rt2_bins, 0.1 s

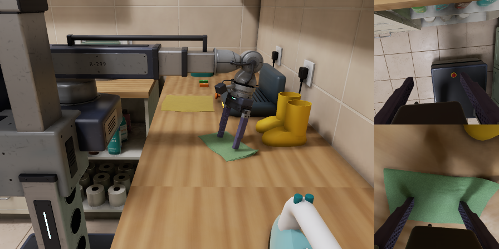R 19 -633 880, -10 23 -97, -91 -42 0, 77. L 470 171 873, 0 0 -100, 0 -100 0, 80. Camera -774 -515 1260, 92 1 -39, 1 -100 0

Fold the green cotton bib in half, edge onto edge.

0 128 128 128 127 127 129 10 128 128 128 128 128 128 0
